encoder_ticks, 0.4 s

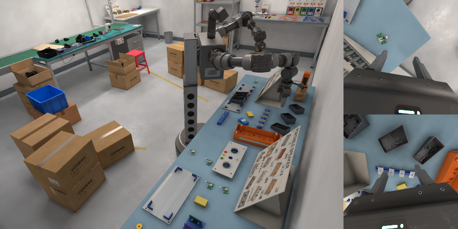R joints 127 62 -130 106 -79 14 -40, 456 -484 150, 0 0 -100, -18 -98 0, 73. L joints 113 21 -121 109 -62 13 -6, 499 173 107, 0 -1 -100, 2 100 -1, 70. Torso joints 679. Base. Camera -194 -1692 931, -5 82 -57, 100 2 -6
3493,2751,568,3251,1145,2208,1588,73,3333,2288,668,3290,1345,2198,1982,70,679,0,0,2048

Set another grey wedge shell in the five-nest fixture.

3459,2828,534,3109,1153,2174,1822,73,3333,2289,669,3291,1345,2197,1982,70,679,0,0,2048
